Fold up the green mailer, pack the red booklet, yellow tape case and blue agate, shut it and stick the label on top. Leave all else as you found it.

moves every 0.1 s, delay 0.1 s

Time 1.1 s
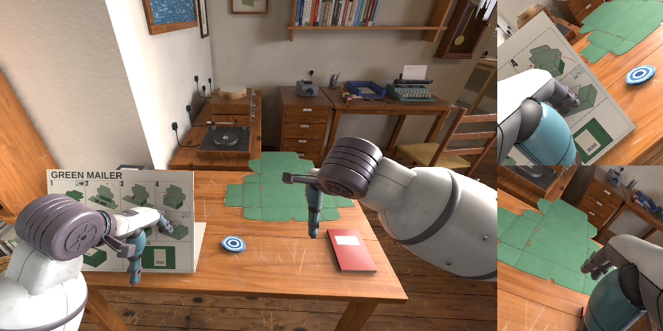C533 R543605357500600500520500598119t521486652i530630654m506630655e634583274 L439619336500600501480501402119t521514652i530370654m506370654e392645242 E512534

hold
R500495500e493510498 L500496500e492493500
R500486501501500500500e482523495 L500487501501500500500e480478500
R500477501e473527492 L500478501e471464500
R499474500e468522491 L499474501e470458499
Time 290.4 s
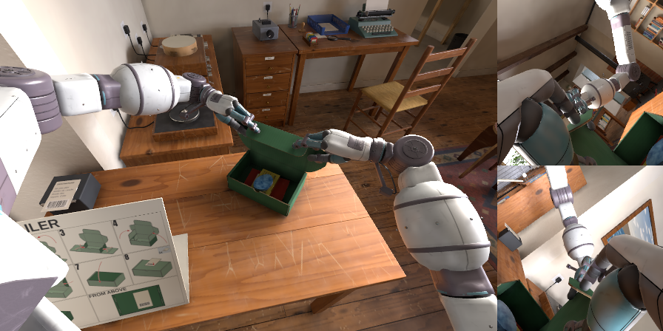C547 R544614369441566547427432503030t522525653i521596655m509554588e606625240 L501613393571565475459568561036t521480654i521402655m508446592e388557348 E529548

Rt500499500i500497500m500500496 Li500503500
Rt500495501i500499500m500500507
R501501500499501498500t500494501i500501500m500500508 L500500500501499502500t500504500i501500499
R501500499497504494500t500492500i501505500 L499500500503496506500t500507500i501495499
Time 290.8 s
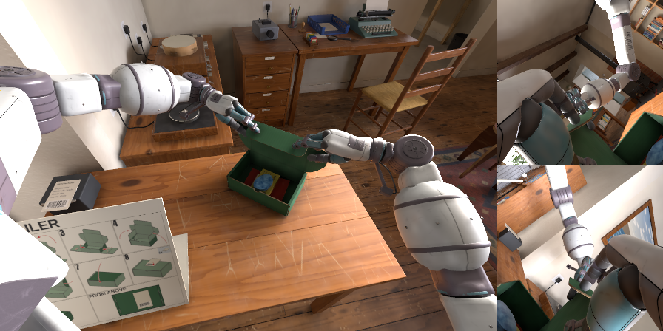C547 R544614369441566547427432503032t522522653i521597655m509554589e606625240 L501613393571566475459568561036t521481653i521402655m508446593e388557348 E529548

R501499498496507491500t500489500i501508500 L497498500505494508500t500510500i501491500
R501498497496507490500t500486500i501512500 L496497500506493509500t500511500i501487500
R502498497496507491500t500488500i500514499 L496498500506493508500t500511500i500485500
R503499498496506492500t500490500i500514499 L496498502505494507500t500511500i500484499
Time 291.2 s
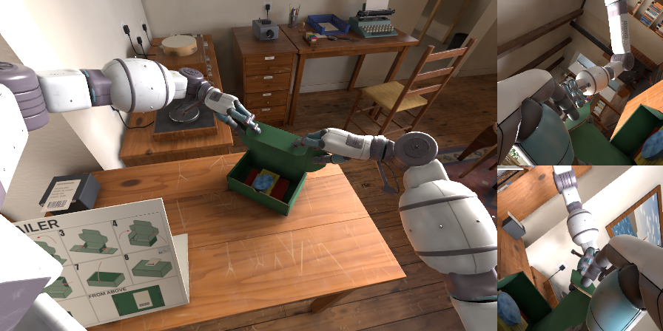C547 R545613368453574548420441513052t522509654i522609655m509554593e612621238 L500613394565574485447559561055t521492653i522389654m508446593e382552345 E529548

R503500498496506493500t499491500i500514499 L496499502504495507500t500511500i500485499
R503500498496505493500t500491500i501513499 L496499502504495506500i500489499
R504499497497505493500i501508499 L496498501504495506500i500501501
R503499497498504494500t500497500i501502500 L495498501504495505500i500507502
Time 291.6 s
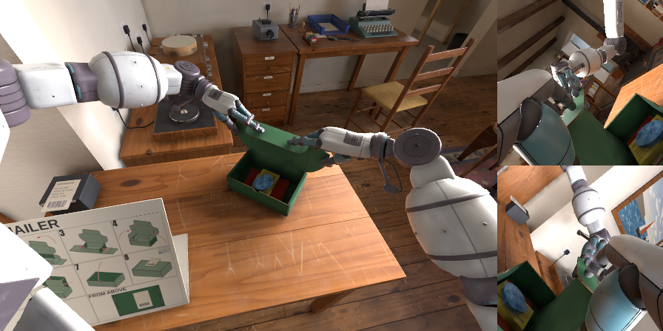C547 R547613367464581547416450522074t522497654i522630653m509554593e616618237 L498613395559580494438550560076t521505653i522370653m508446593e377548342 E529549

R503499497498504494500i500497501 L495499502503496505500i500510502
R504499498498504494500 L494500503503496505500i500510502
R505499498498504495500i500495501 L495500503503496505500i500509501
R504500497498503496500i499494501 L494500503503496504500
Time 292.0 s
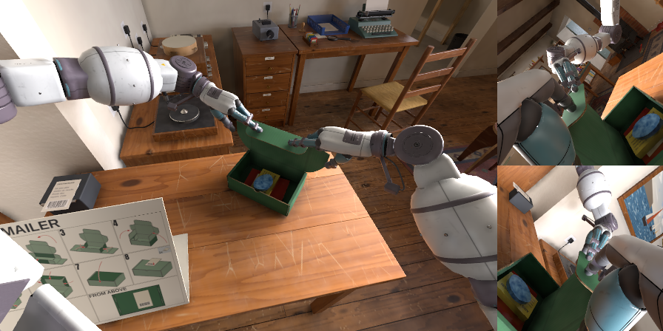C547 R549613366474584547414457528076t521495653i522629653m509554593e620615237 L496612396554584501431543558074t521505653i521376654m508446593e374546340 E529548

R504500497498503496500i499493501e509492498 L495500502503497504500i500508501
R504499497498503495500i500494501 L494501502503497504500i500506502
R506499500500499494500i500494501 L496501504505501503500
R506499506503489492500 L501500509509511502500
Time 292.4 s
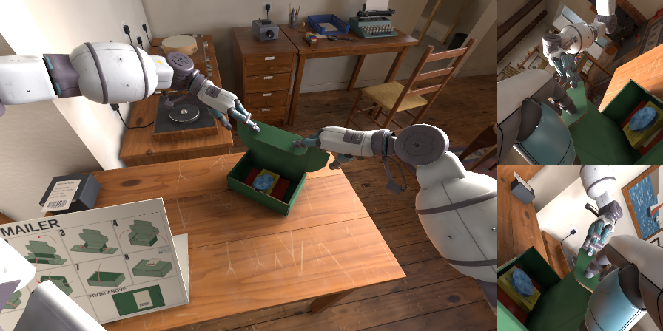C547 R551612365481587546413463533073t521495653i521623654m509554593e623612236 L494612397549587507426537557073t521505653i521378654m508446593e372544338 E529549

R505499512506481490500i500495502 L508499512512519501500i501506501
R502499517506479490500 L513499511512521501500e528497521
R499499515504483492500i501496501 L513500507510517501500
R497499508502490495500 L509499503506510501500i501503501
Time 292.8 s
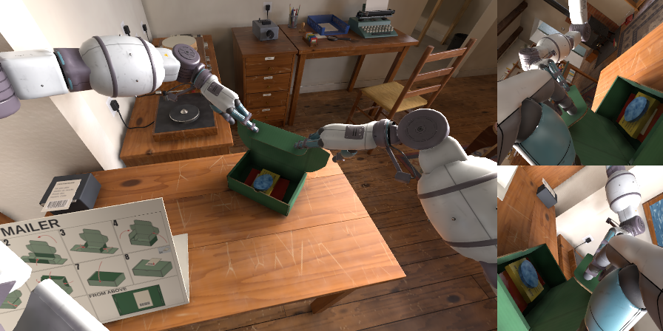C547 R552611369480586548404473508071t521495654i521619655m509554593e622606246 L497611400551586508442527577071t521505653i521382655m508446593e380544345 E529548

R498499502i501500500 L503499500i501500500
Li501498500
Ri500501500 L501500499500500500500i500498500
Ri500502500 Li500497500
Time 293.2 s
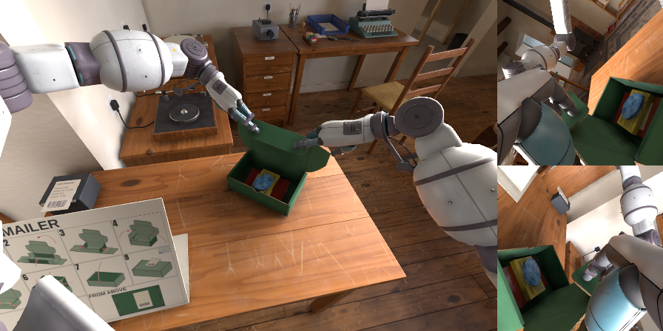C547 R552611370480586548403476503071t521495654i522619655m509554593e622605248 L498611400551586508447524581071t521505653i522382655m508446593e382544346 E529548

L501502501
Lt500499500
R497501501t500503500i500496500 L502501499t500495500i500503500
R495501501500501500500t500507500i500493500 L504500496500499500500t500492500i500507500
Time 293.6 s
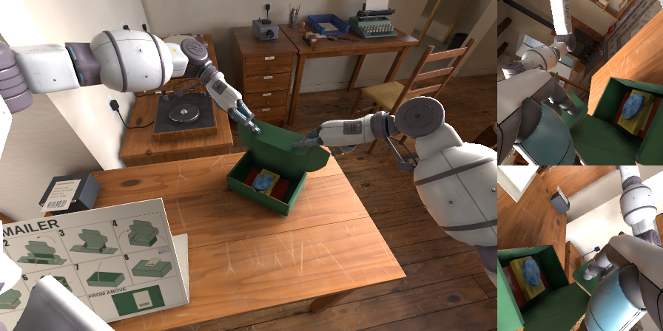C547 R552611370480586548403476503072t521495654i522621655m509554593e622606248 L498611400551585508447525581071t521504653i522380655m508446593e382544346 E529549

R493501502500501501500t500509500i500490500 L505500495499499500500t500490500i500510500
R493501502500501501500t500510500i500490500 L505501495499499500500t500498500i500510499
R493501502499502501500t500497500i500490500 L506501495499499500500t500503500i500510500
R493501502499502501500i500490500 L505501495499498500500i500511500
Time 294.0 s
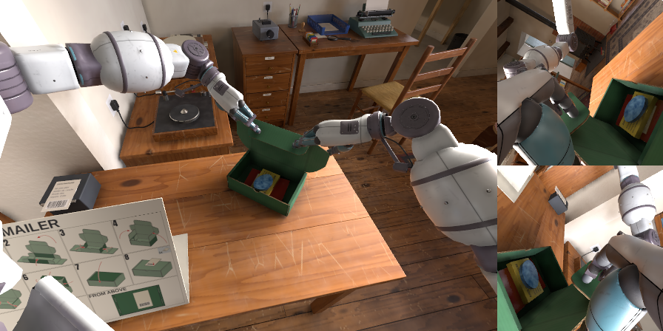C547 R549611371479585548403474504057t521505654i521610655m509554593e621606248 L500611398551585507446526580060t521498653i522390654m508446593e382544346 E529548

R493500500499504501500i500489500 L503500495498495500500i500511500
R494500498498507501500i500489500 L501500494497492501500i500511500
R494500497497510502500t501502500i500499500 L500500494497490502500t501490501i500506500m500500499
R494500497496512502500t501514501i501491499m500500497 L500500494497489502500t502479501i502514499m500500496
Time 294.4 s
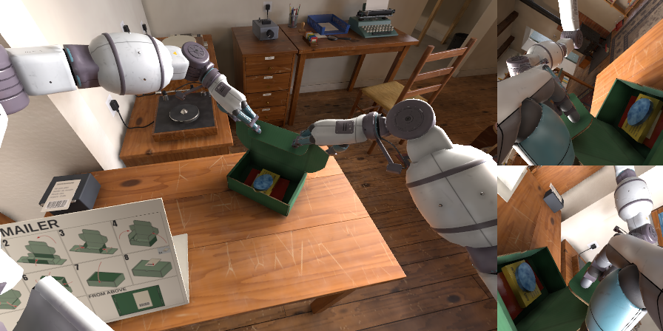C547 R547611370481586547404473511059t520497653i521600655m509554593e620607247 L501610396550586508440527575059t520503653i521400655m508446593e379543344 E529549

R494500497497511503500t502525501i502481497m500499496 L501500494496489501500t502468500i503523496
R494499497497510504500t503529500i503476496m500500496 L501499494495490500500i502522497m500500496
R494499498498509505500i502483497m500500496 L501500494494491500500t503472495i503525494m500500496
R493498499498508505500t503526495i503480495m500500496 L502499494494492499500t502475495i502520495m500500496
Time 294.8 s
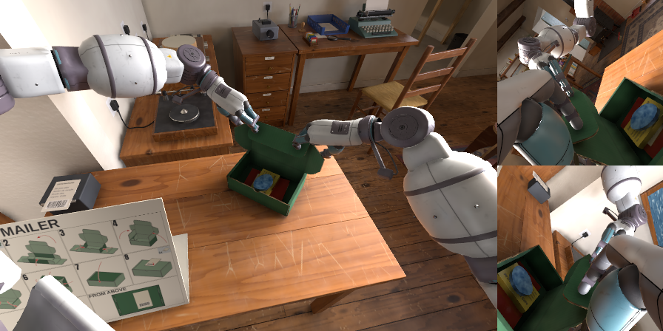C547 R544610369484588545408470526030t521517654i524581652m509554588e620610245 L501610394548587510430531565025t521478654i524420652m508446588e375543341 E529548

R492499498500506508500t502524495i502483496m500500496 L503500493493493496500t502484496i502512498m500500496
R491499498502504512500t501516497i501490499m500500496 L503500491491495492500t501494499i500501502m500500496
R490502497504503515500t500506499i500500502m500500496 L503502489489498488500t500500501i499495504m500500496
R489502497506502517500t499500500i499506504m500500496 L503503489489499486500t500502501i498493504m500500496
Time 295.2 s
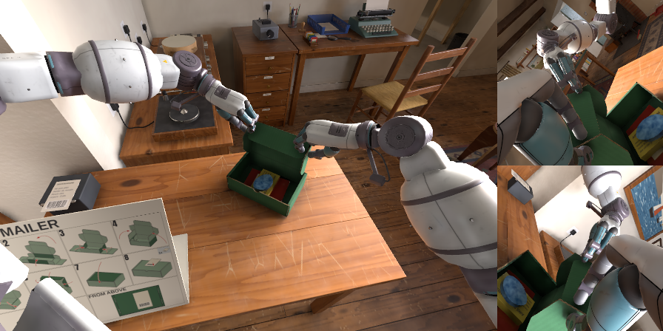C547 R541610368476585547415458533006t522533652i526565649m509554583e617616240 L502610390553585505427542555006t521466651i526433651m509446583e372545339 E529549

R491503498505501513500t500500501i497519505m500500504 L503504492492499489500t500500501i497485503m500500505
Rt501500501i497520503m500500506 Lt502500501i498484502m500500511
Rt502498501i497518501 Lt503502501i498485501m500500511
Rt503497501i498512500m500500503 Lt504504500i498488500
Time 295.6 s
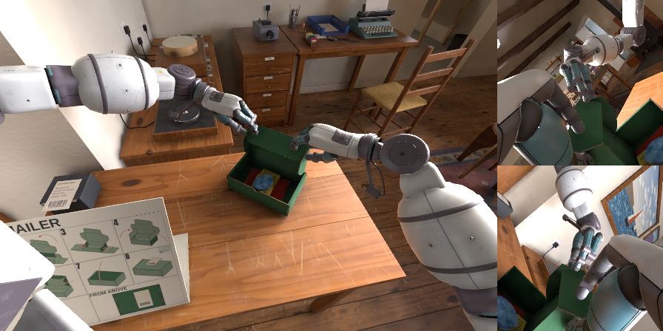C547 R539609367467579552422446532025t519524653i523585654m509554586e615621236 L502609388562579499432554549023t519475653i523416655m509446589e371548338 E529548

Rt503498500m500500506 L504504500499501499500t504503500
Lt504501500
hold
R500500500500500500500t501503500 L500500500500500500500
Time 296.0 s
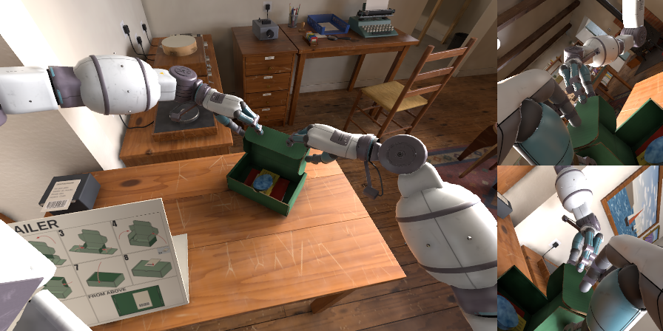C547 R539610367466579552422446532034t522519653i521594654m509554592e614621235 L503610388562578498432555550034t522481653i521407655m509446593e372548338 E529549

Lt502497500
Rt501504500
Rt501505500 Lt501496500
Lt501495500
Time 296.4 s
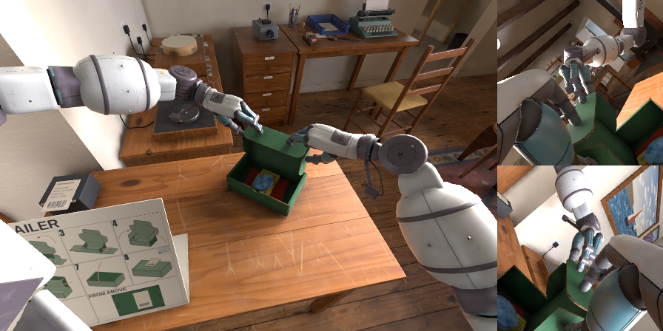C547 R539610367467579552422446532034t522519654i521595654m509554592e614621235 L502610388562579498432554550035t522481653i521406655m509446593e371548338 E529549

Rt501506499i500499500
R498501502500499501500 L502501500t501495499
L503502499t501495499
Rt500506500i500498501 Lt501494499
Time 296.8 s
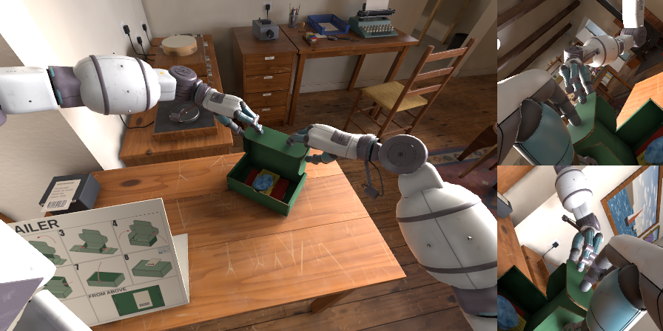C547 R539610368466579551422445532033t522520653i521594654m509554592e614621236 L503610388562579498432554549033t522480653i521406655m509446593e372548338 E529548

R499501501
Rt500506500
hold
Ri500500499 Lt501495500
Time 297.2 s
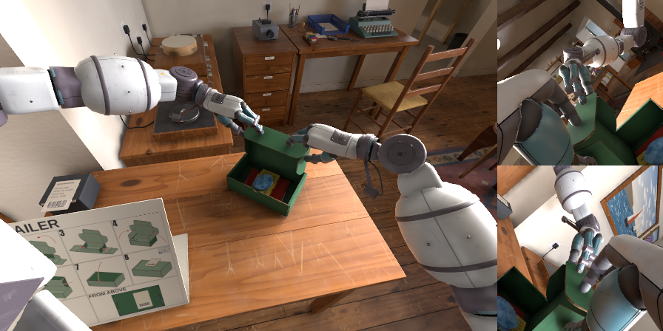C547 R539610368465578551422445531031t522522654i521593655m509554592e614621236 L503610388562579498432554549032t522479653i521406654m509446593e372548338 E529548

R499501501501501501500 L501500500500501499500
R503498502501509511500 L501500501500502499500t500495500
R507495503502519522500 L502501501501503500500
R509494504501527526500 L502501500501503500500t500495500
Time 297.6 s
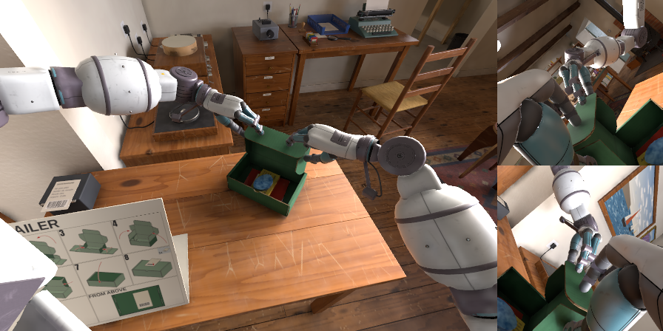C547 R540610368463575554430439537031t522522654i522593654m509554592e610626229 L503610388562578497433555550031t522477653i521405655m509446593e373549338 E529548

R508494504499530524500t500505499i500501500e456541466
R506494503496530520500e437544475
R505497503493529517500e417546484 L500501499
R506499503492528514500e414538492 L499501499501501500500t500496500
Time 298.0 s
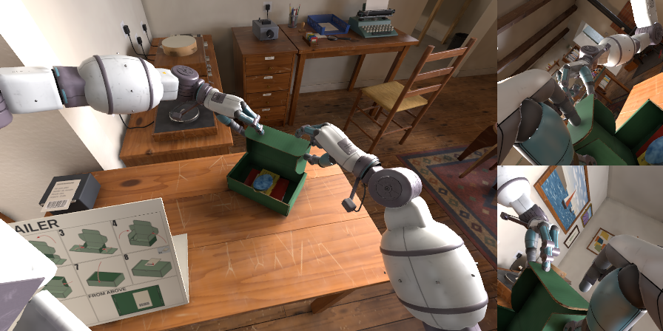C547 R542607370464566566471425559030t521523653i522594654m509554592e588643220 L503610388562578497434555552031t521477654i521405655m509446593e373549339 E529548

R504502504487524509500e441521506 L499502497502501500500i500502500
R501503506479516501500e491497527 L499503495503501499500t500497499
R497504507473504491500t501502500e534474546 L498504493505500498500
R491507505473491481500t502501500e553459557 L497505492506501497500t501497499
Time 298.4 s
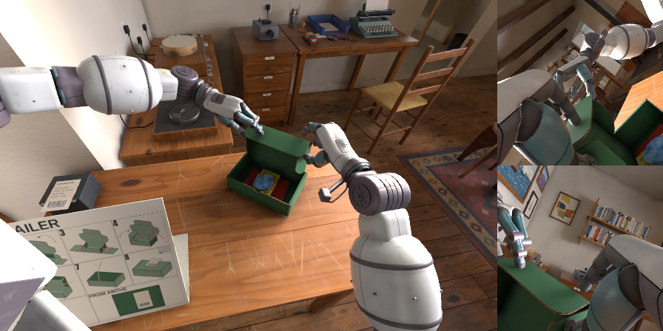C547 R544609371475577559495439579028t521525653i522594654m509554592e581643228 L503610387563577499435554554031t521477653i521405655m509446593e372549338 E529548

R486509497481482476500 L494507489507503497500i500502500
R483510488494478476500t502500500 L492510485508505498500t501498500
R483512481505480482500t501499500 L490513482511506500500
R486513477512486490500 L490516479513506502500t501499500i500503500
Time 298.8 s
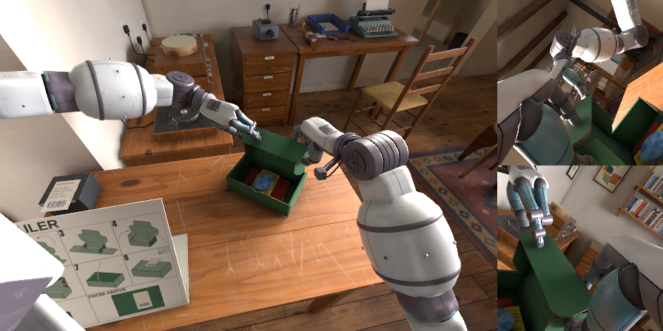C547 R539613368492592539461461583029t521524653i522594654m509554592e597632237 L500613382566575504440550562030t521476653i521405655m509446593e367549333 E529549

R489515476514490496500t501500500 L491519479515506504500
R489518477515491498500i500499500 L492523480516505506500
R492515483512493498500 L494520485514503505500t500499500
R496509491507496499500i500498500 L497512492
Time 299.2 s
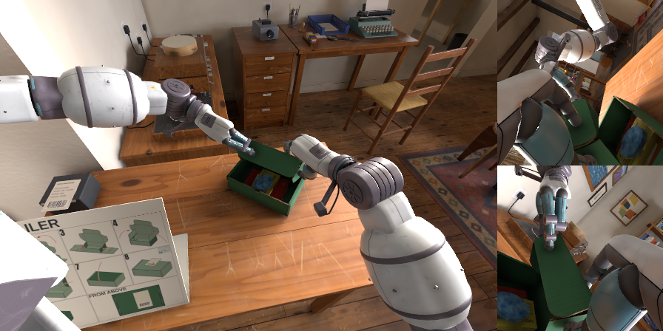C547 R534618360492583554447450569032t522522653i521595654m509554592e600636221 L496620375563576515442533575030t522477653i521406655m509446593e363548330 E529548

Ri500497500 Lt500499500
L501502501t500499500
L501502501500500501500i501503500
Rt500502501i500497500
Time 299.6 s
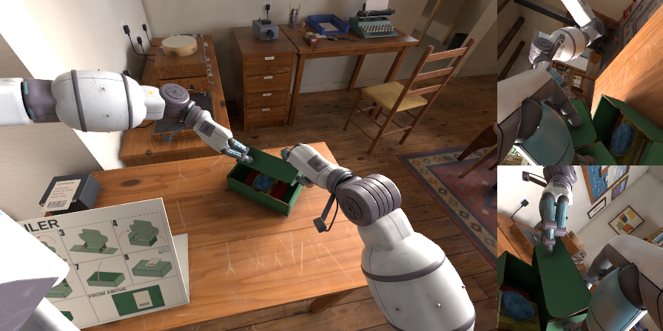C547 R534619359491581558445448565032t522521653i521595655m509554592e600636220 L495622373562576518442529576032t522478653i521406655m509446593e362547329 E529549

Rt500503501
Li500503499
R499502500501499500500t500503500 L501503500501500501500
R496509495505496498500 L500511496506500502500
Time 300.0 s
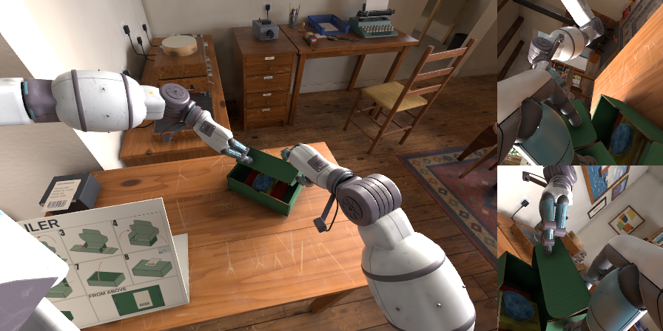C547 R534619359491581557445448566032t522521654i521594655m509554592e600636220 L495622374562577518442529576032t522478653i522406655m509446593e362547329 E529548

R494517489509493496500t500503499 L498519491511499504500
R493521487510490496500 L498524489513499506500
R494520488509488496500 L498522491511498507500t500497500
R496519490507488497500 L499521494508498506500t499497500
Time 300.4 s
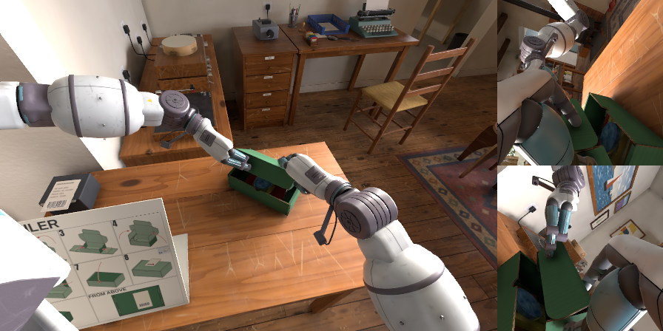C547 R531625355489575565437444554032t522521653i521594655m509554592e607634212 L494629371557577529440515579032t522479653i522407654m509446593e360547327 E529549

R497518492505489497500 L499519496506498504500t499496500
R498516495503491497500t500504499 L499517497505499503500i499501501
R499513496502492496500 L498513498504500503500
R503509494499492492500i500497499 L498506498
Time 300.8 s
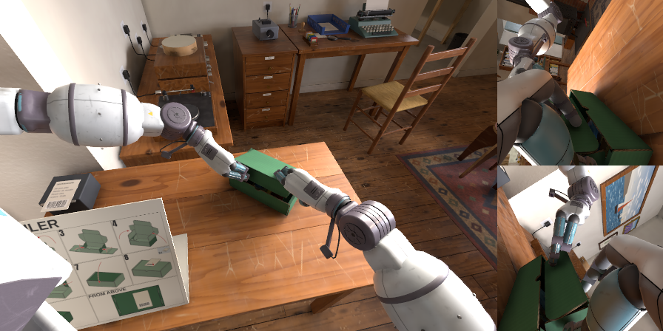C547 R530632352484571568428444541032t522522653i521594655m509554592e617626211 L493636369553577536438505579032t521479654i522407655m509446593e360548327 E529549

R507506492497491486500t499504500i501497499 L495500498t500496500
R506505493495491479500i501495499 L488494497t500496499i500501499
R504507494494491475500i501494500 L480489497
R500509496494493476500t500499500 L470482500t500501500
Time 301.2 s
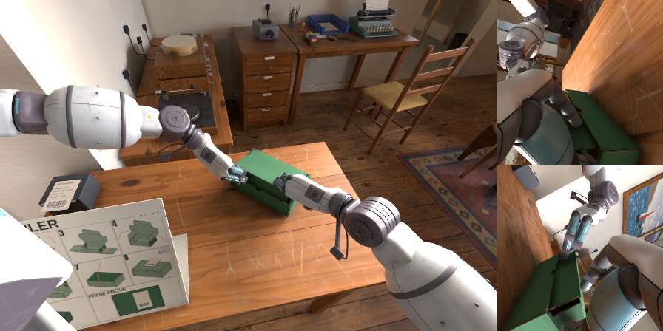C547 R532635349492576564414463534028t521525653i521594654m509554592e625617218 L490636368552577537439503579028t521475653i522408655m509446593e356546323 E529549

R499510498496495480500t500497500 L463476504t500503500i500499500
R498512499497497487500 L461472508
R499511499498498492500 L464471510i500499500
R499509499499500495500 L473475510
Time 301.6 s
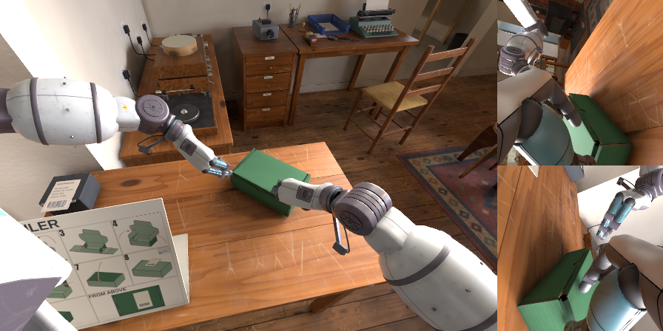C547 R533639348507579560405486529030t521523653i522592655m509554592e625615225 L476626370552577537438503579030t521477653i522407654m509446593e348540313 E529549

R499506500499500497500i500498500 L481481508
R499500500i500499500 L490490505
R501494500
R503485497
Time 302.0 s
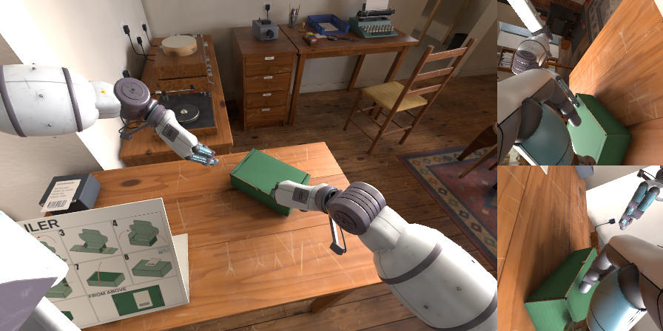C547 R532640348510580560405490529029t521523653i522592655m509554592e625615226 L469619372552577537439503579031t521477653i522407654m509446593e346538309 E529548

R506475494i500501500
R508470490i500502500
R508470489
R506480493
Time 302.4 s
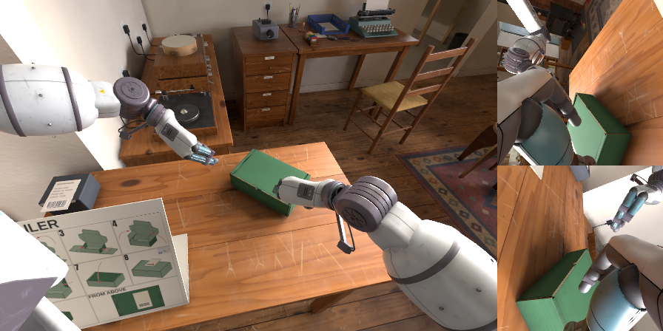C547 R535630345510580560405490529030t521523653i522593655m509554592e629610225 L469619372552577537439503579031t521477653i522407654m509446593e346538309 E529549

L500500500
hold
hold
R500500500
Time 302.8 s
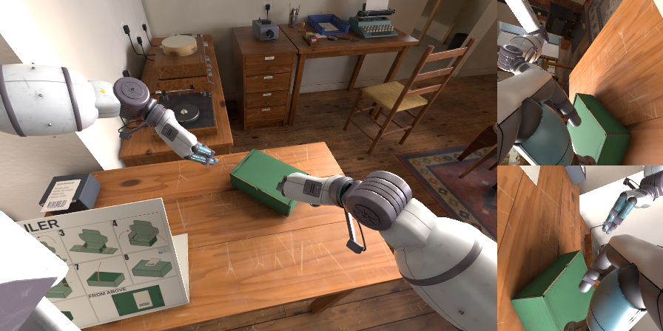C547 R536627344510580559405490529030t521523653i522593655m509554592e630609225 L469619372552577537439503579031t521477653i522407654m509446593e346538309 E529549

R502498502499500501500t500503500i500497500 L495500498502501500500t500497500i500503500
R505496506496501503500t500507500i500493500 L486500495504502501500t500495500i500504500
R510493511491502506500t500510500i501490500 L473499492507504503500i500504500
R513490516487503509500t500510500i501489500 L462499488510505505500t500499500i500501500e482491469
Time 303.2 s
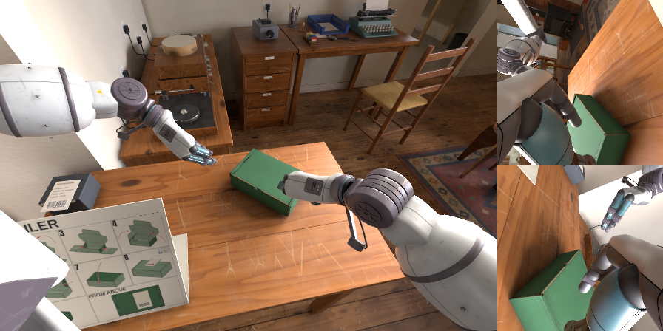C547 R537626345508582557405488530023t521527653i522589655m509554592e630607227 L465619371552576539440500580026t521474653i522409654m509446593e343537305 E529548

R518487521483504511500t500510500i501489500 L453499485512507506500t501491499i501510499m500500498e479490459
R520486524481504513500t500509500i501495500 L448499484514508506500t500499500i500502500m500500501
R523484526480505514500t500502500i501495500 L445499483514509506500t500493499i501506499m500500499
R523485527479505514500t500502500 L445500482514508506500t499503501i499497501m500500501
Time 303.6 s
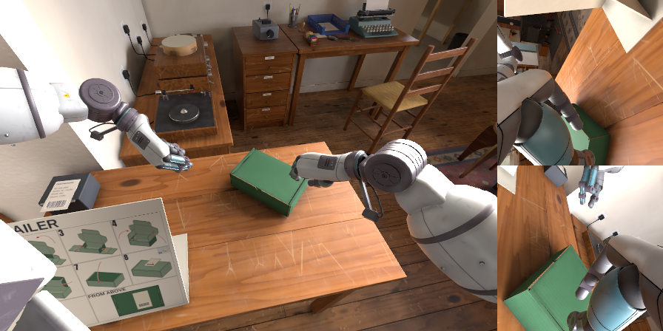C547 R544621353496593536410481538006t521539653i524578655m509554592e631601237 L446618366550572547449481584019t522469653i523415654m509446592e335531287 E529548

R523486527479505514500i500497499 L444500483515508507500e484486446
R522486527479504514500t501511497i501490497m500500498 L444499483515508507500e487489445
R521487525480504513500t500501500i500500501m500501500 L444499483515508507500i500499500e490490445
R519489523482504512500t500502500i500499500 L444500483514508507500e493489447
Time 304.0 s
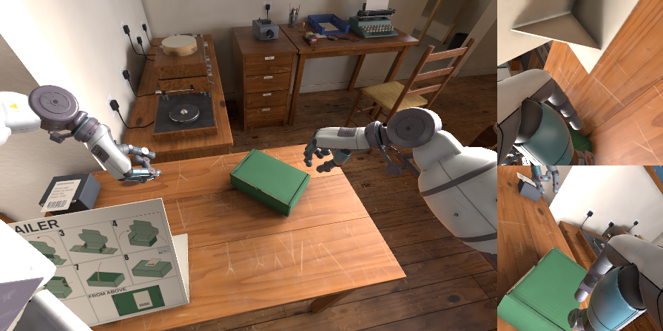C547 R552616362478597509417477550000t522544652i525570653m509554591e628596249 L424618359550566556461460583022t521471653i522412655m509446593e329527265 E529548

R517490520485504510500t500509498i501492497m500500497 L445500483514508506500e495490447
R515492516488503508500t500499501i500502501m500500501 L444501483513508506500e497493447
R511494513490502506500i499506502 L444501483512507506500e500496450
R508496509493502504500 L444502484511506505500e501498451
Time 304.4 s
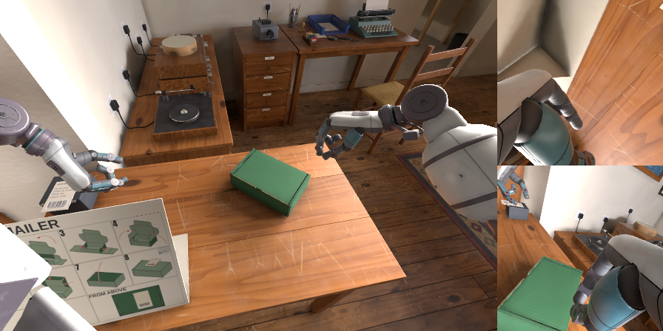C547 R558612369465593491422476558000t522546652i524570654m509554592e625593257 L402618353552558562474441577022t521472654i522412655m509446593e328524244 E529548

R504497506496501502500 L444502484510505504500e503500455
R502498502498501501500 L444503485509504504500e504503459
R500501500t500499500 L444503484508504504500e505505462
L444503485508504504500e505507465
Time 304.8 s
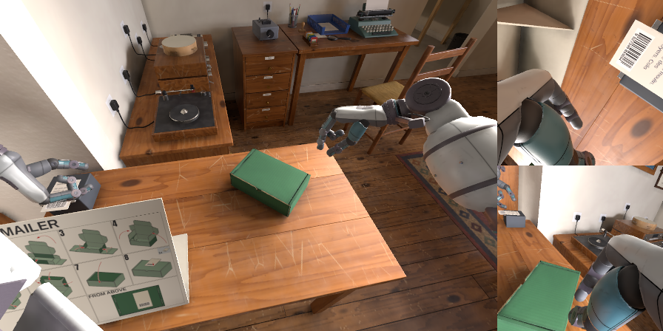C547 R559611371461591486424477561002t522542653i524575655m509555593e624592258 L379618347554552566483430569022t521472654i522412655m509446593e329525226 E529548

L445505484507504504500e505508468
L449508482507503504500e506510471
L457515479505502503500e506511474
L470523475503501502500e506511477
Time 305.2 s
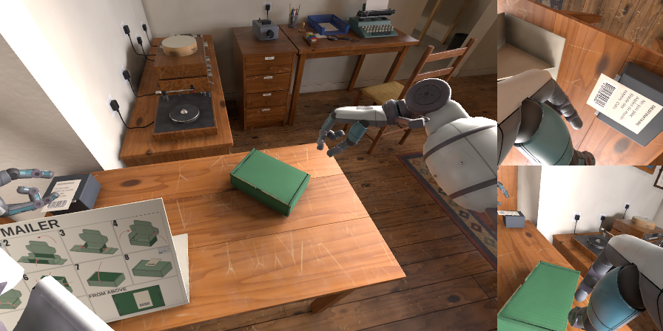C547 R559611371461591486424477561002t522542653i524575655m509555593e624593258 L358621340555548568490422562022t521472654i522412655m509446593e332530214 E529548

L482527475e505509482
L490527477e503496491
L493523481e501488498
L495518485e499485504
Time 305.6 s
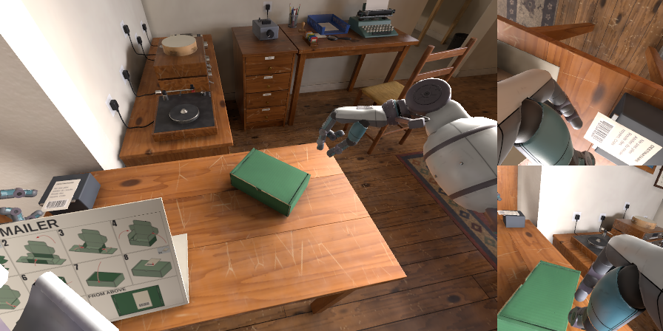C547 R559610371461591486424477561002t522542653i524575655m509555593e624592258 L351631331555547569491421561022t521472654i522412655m509446593e333530210 E529548

L497511491e499489504
L499505496500500500500e500493502
R500501500
hold
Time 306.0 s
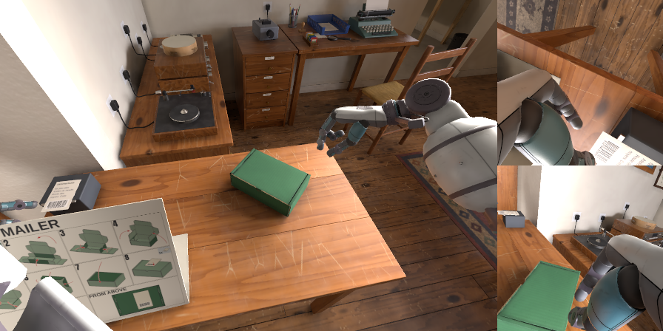C547 R559611371461591486424477561002t522542653i524575655m509555593e624593258 L350635327555547569491421561022t521472654i522412655m509446593e333527211 E529548

hold
hold
hold
L503504508
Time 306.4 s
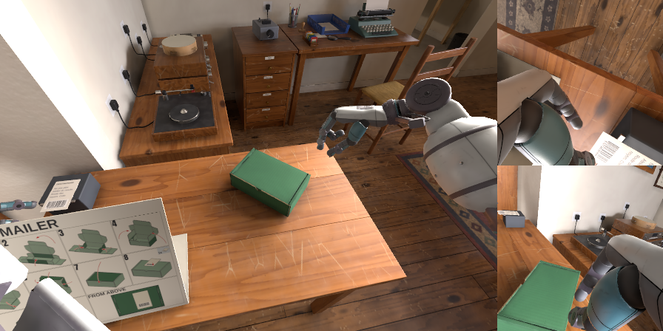C547 R559610371461591486424477561002t522542653i524575655m509555593e624592258 L350635327555547569491421561022t521472654i522412655m509446593e333527211 E529548

L506508515
L509510520
L510510518
L510509515
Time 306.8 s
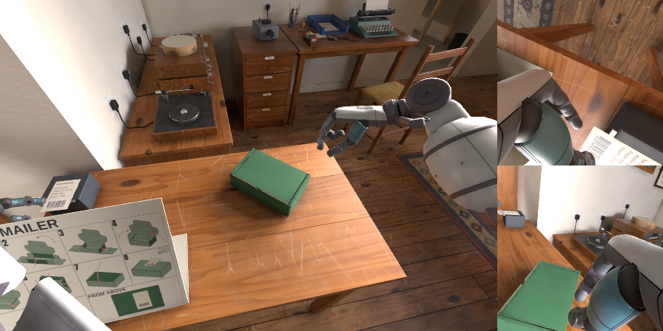C547 R559610371461591486424477561002t522542653i524575655m509555593e624592258 L353638334555547569491421561022t521472654i522412655m509446593e331529218 E529549

L508507511
L505504506
hold
hold
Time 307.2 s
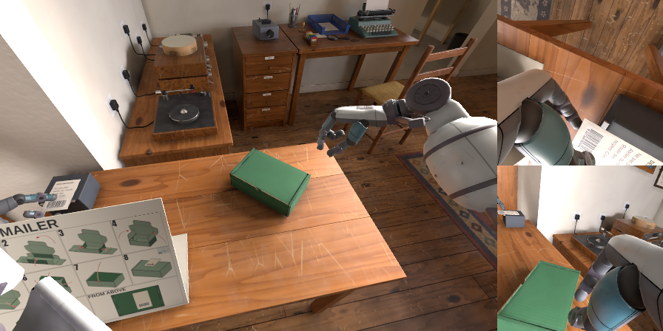C547 R559610371461591486424477561002t522542653i524575655m509555593e624592258 L355640337555547569491421561022t521472654i522412655m509446593e330529221 E529549

hold
Lt500495500i500504500
Lt500493500i500506500
hold
Lt500495500i501506500
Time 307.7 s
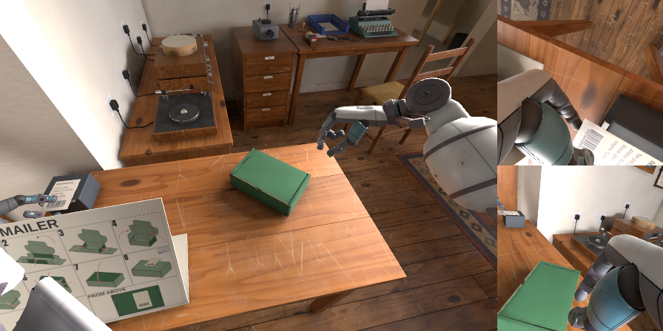C547 R559610371461591486424477561002t522542653i524575655m509555593e624592258 L355640337555547569491421561014t521466654i523417655m509446593e330529221 E529548

Lt500495500i501506500
Lt500495500i501506500
Lt500495500i500506500
Lt500495500i500506500
